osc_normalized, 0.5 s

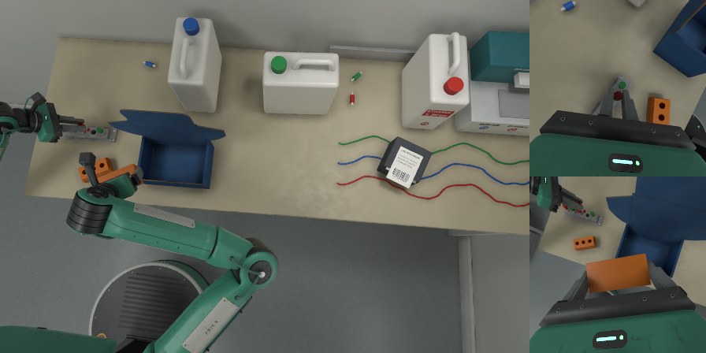R 557 -115 1081, 43 24 -87, 50 -86 1, 99. L 738 130 920, 28 -51 -81, -87 -50 1, 15. Base. Camera 454 -518 1883, 20 4 -98, 13 -99 -2

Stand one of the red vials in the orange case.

[-0.001, 0.000, 0.001, 0.000, 0.000, 0.000, -0.55, -0.565, -0.149, -0.022, 0.000, 0.000, 0.000, 0.90, 0.000, 0.000, 0.000]
